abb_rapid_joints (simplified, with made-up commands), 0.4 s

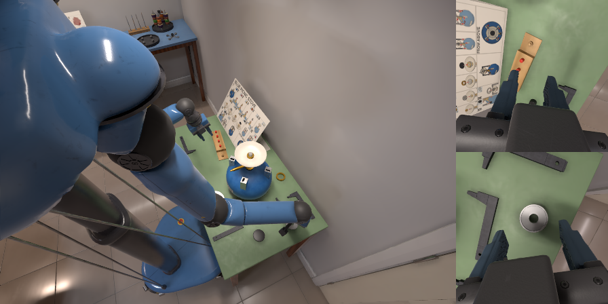R joints 38 7 68 13 -66 -52, 441 -436 106, 27 5 -96, 18 -98 0, 73. L joints -17 -11 115 0 -86 -90, 412 114 250, 28 -9 -96, -91 28 -30, 38. Torso joints 845. Base. Camera 34 -487 1046, 39 45 -80, 72 -69 -4
T_ROB_R: MoveAbsJ [37.6,7.3,68.4,12.9,-65.7,-52.0], v10, fine, tool0;
T_ROB_R: g_MoveTo 73.3;
T_ROB_L: MoveAbsJ [-17.0,-11.3,114.6,0.3,-86.2,-90.2], v10, fine, tool0;
T_ROB_L: g_MoveTo 37.7;
Set_torso [845.0];
Set_base [0.0,0.0,0.0];

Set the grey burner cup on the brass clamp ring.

T_ROB_R: MoveAbsJ [37.1,8.1,65.1,12.5,-62.9,-49.4], v40, fine, tool0;
T_ROB_L: MoveAbsJ [-16.9,-11.4,114.7,0.3,-86.2,-90.2], v10, fine, tool0;
Set_base [0.3,-0.3,0.0];
